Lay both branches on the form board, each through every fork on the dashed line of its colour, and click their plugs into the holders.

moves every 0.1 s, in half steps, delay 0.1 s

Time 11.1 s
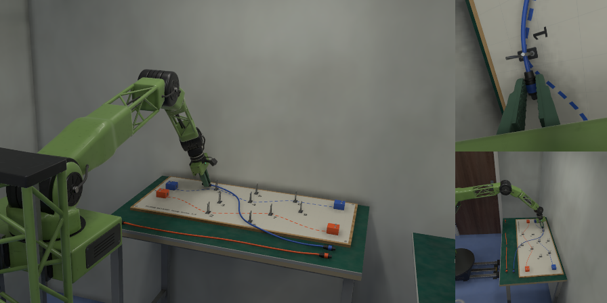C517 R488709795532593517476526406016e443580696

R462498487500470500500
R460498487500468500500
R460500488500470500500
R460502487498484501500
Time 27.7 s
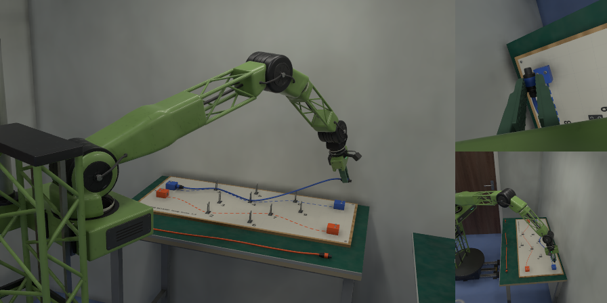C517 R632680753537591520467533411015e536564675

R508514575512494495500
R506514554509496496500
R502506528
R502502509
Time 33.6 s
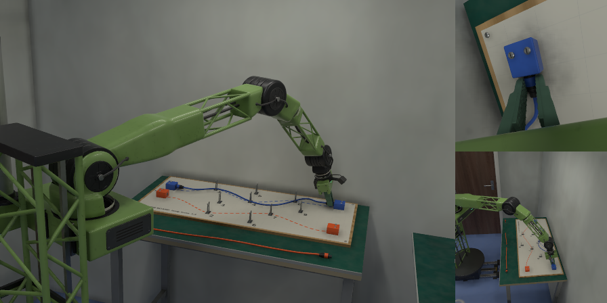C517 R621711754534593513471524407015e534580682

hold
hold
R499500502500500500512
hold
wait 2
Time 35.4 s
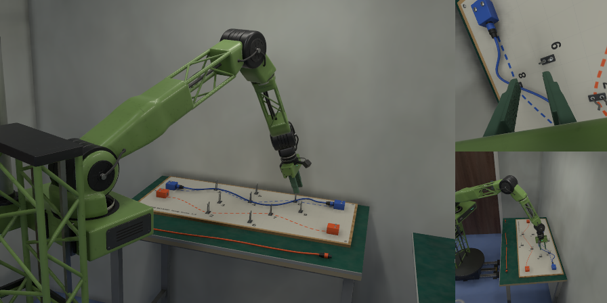C517 R578691744535593509460523411036e512539685

R397498475498508501500
R397500475498508501500
R397502475498510501500
R399502475499510502500
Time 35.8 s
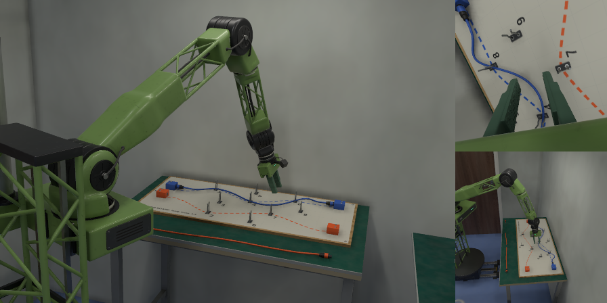C517 R558690739535594506455522413036e504532687

R399502475499510502500
R397504475498510501500
R399506475498510501500
R399506473498510501500
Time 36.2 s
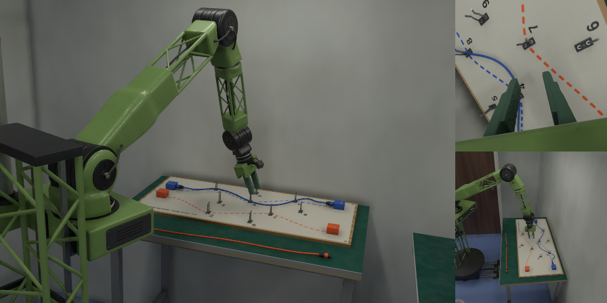C517 R535691734535594503449522417036e491526692

R399508473498510501500
R397508475498510501500
R399508475498510501500
R405508475499510502500
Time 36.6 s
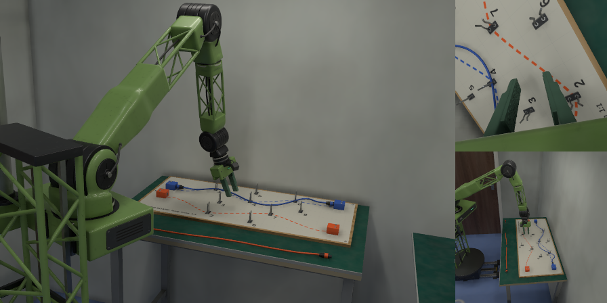C517 R509692727534594499441520422036e474522698

R413508477499510502500
R432506483
R453506489498504501500
R477504493
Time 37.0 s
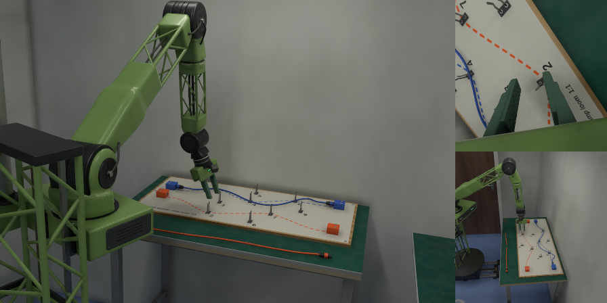C517 R494694724533594497437520425036e464521702

hold
hold
R500500500
hold
B499500501
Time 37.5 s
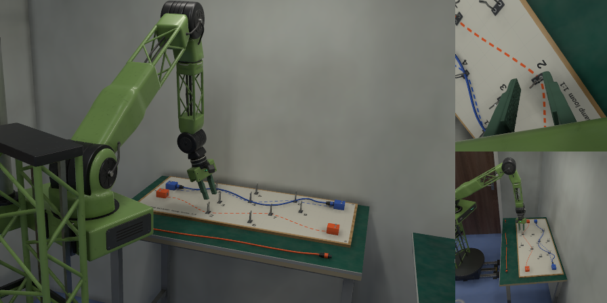C517 R493694723533594496437519425036e464521702

B492497509
B481492524
B469488540
B459485553
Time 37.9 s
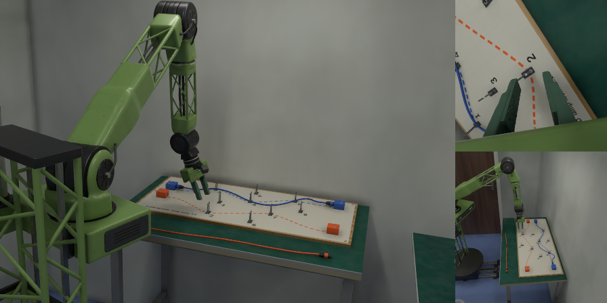C517 R483694722533594498441519422036e457521700

B451484562
B446485566
B445488567
B448492563
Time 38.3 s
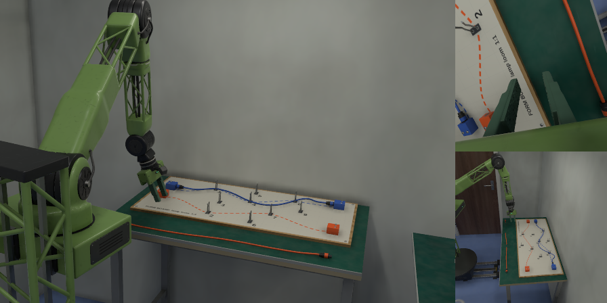C517 R440694712533594504457519412036e422521687

B454495555
B464497544
B476499531
B489501515
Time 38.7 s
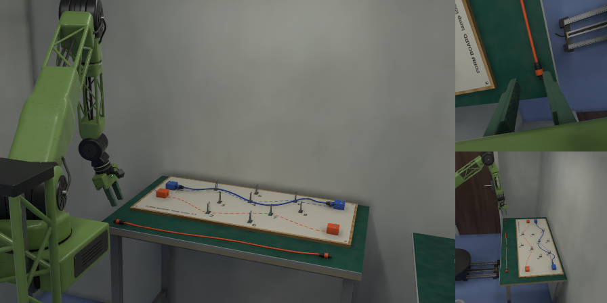C517 R404694698532594510472519406036e387521669

hold
hold
hold
hold
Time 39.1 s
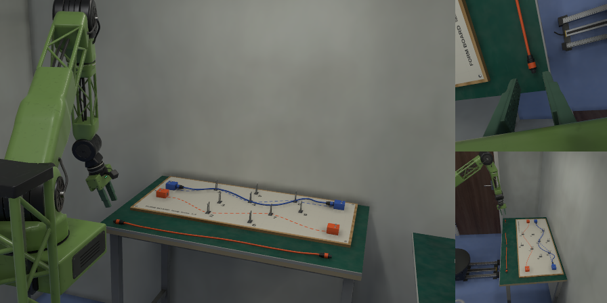C517 R401694698532594510473519406036e382521666

hold
R512526501500500500494
R520552504500498500491
R523558507
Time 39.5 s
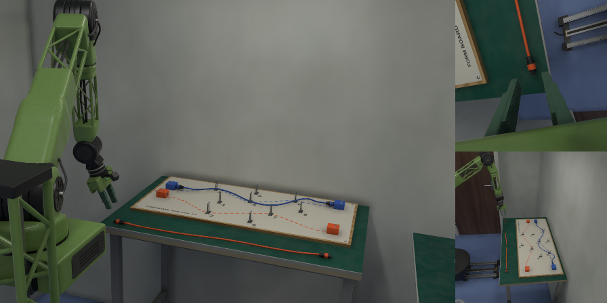C517 R402698698532594510473519406029e383523668

R520548504
R516540502
R511538505
R511536505
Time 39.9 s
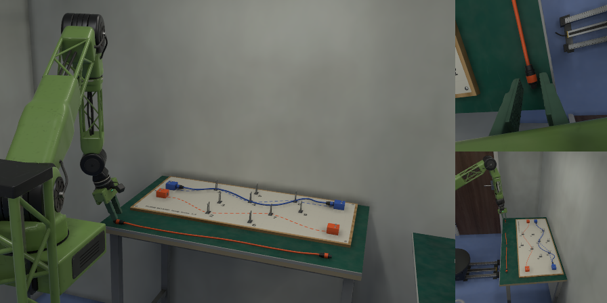C517 R406708699532594510474519405027e387534673

R512532503500500500494
R508520502
R502508501
R500502500
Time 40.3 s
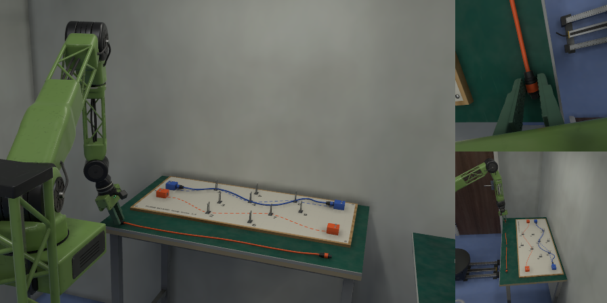C517 R408714699532594510474519405021e388540676

hold
hold
R500500500500500500497
hold
R502502501500500500481
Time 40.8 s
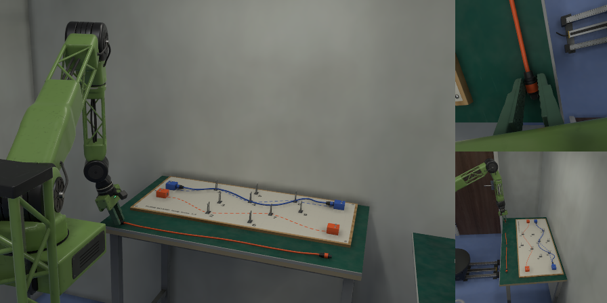C517 R408714699532594510474519405018e388540676

hold
hold
hold
hold
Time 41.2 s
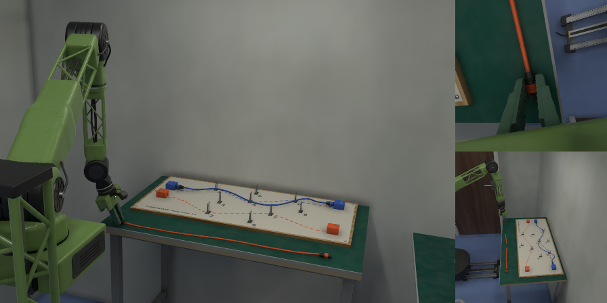C517 R408714699532594510474519405016e389540676

hold
R506474500
R515444500
R521420498502500501500
R525408499
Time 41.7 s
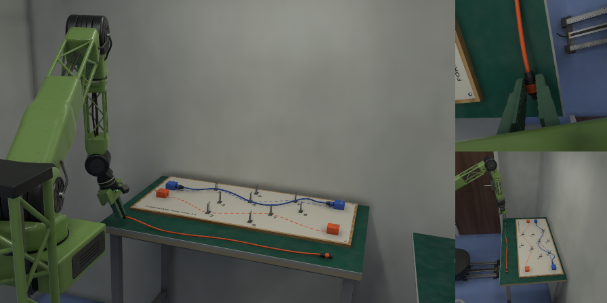C517 R411704699532594511474520406016e391530671

R531404501
R539404503501502498500
R547410509
R556416516
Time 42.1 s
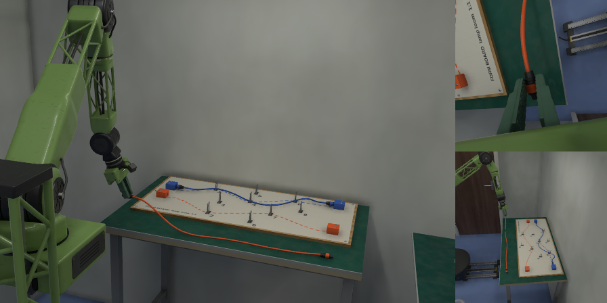C517 R419682700532594511473520406016e398512660

R568428524
R577440528502500499500
R584456534502502499500
R589468538
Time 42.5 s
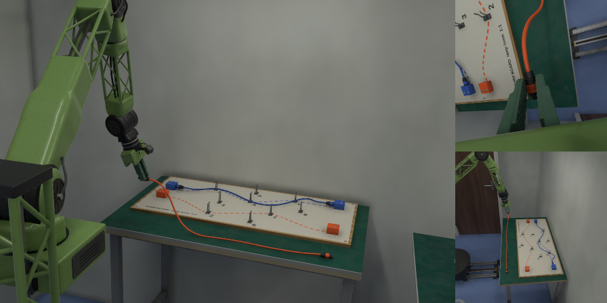C517 R434670705532594512473521406016e406504654

R592480543
R593490545
R593498545502502499500
R593504545
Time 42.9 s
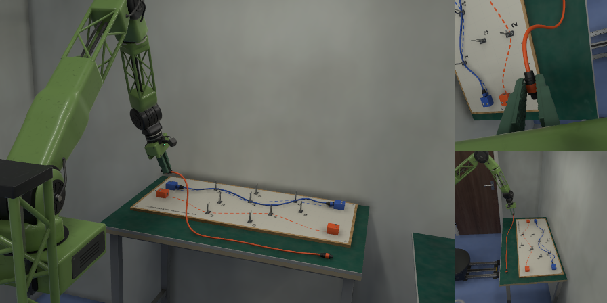C517 R457666716533594512472521407016e423506653

R589520544
R583538544
R570558541502500499500
R555574534
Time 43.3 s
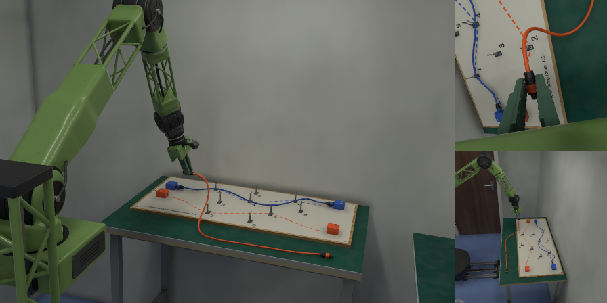C517 R475674725533594512471522407016e436518658

R538584527502500499500
R523586521
R514570516
R507552510
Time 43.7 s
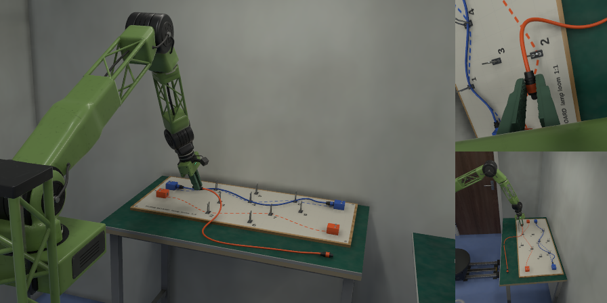C517 R481690730533594513471523407016e441530664

R503526503
R500508500
hold
hold
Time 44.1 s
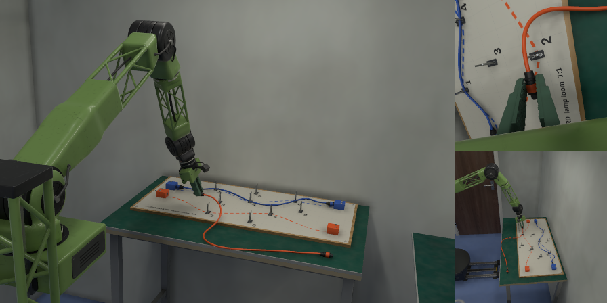C517 R482695731533593513471523407016e442537666

R500520500
R500538500
R500546500498500501500
R500542500
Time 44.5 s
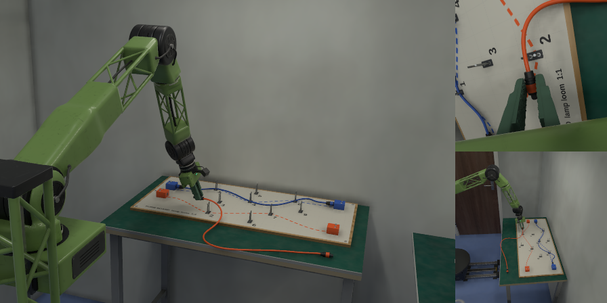C517 R482702731533594512471522407016e443542669

R500538500498500499500
R498536501498502499500
R485522515500510500500
R472504532500520500500
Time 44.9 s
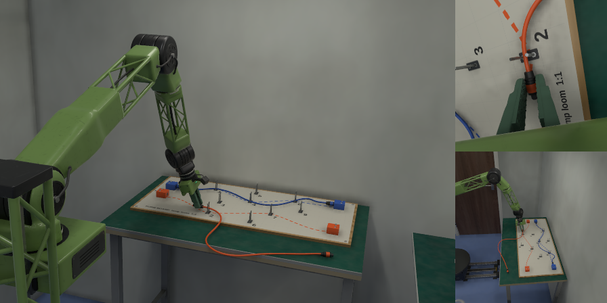C517 R482709731533594510469521407016e443548671

R458498544500528500500
R450500550502532499500
R449500554502526499500
R449498554500516500500
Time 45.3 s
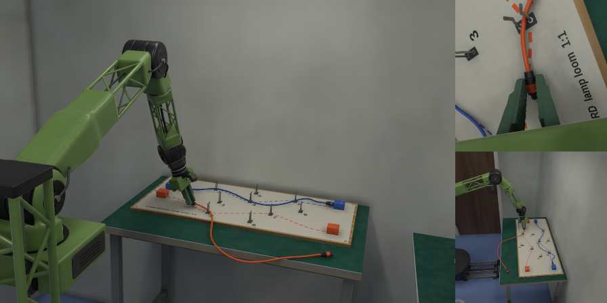C517 R472709741535594504451522416016e435553675

R454502553500498500500
R456504552500480500500
R459504551500470500500
R459504549500470500500
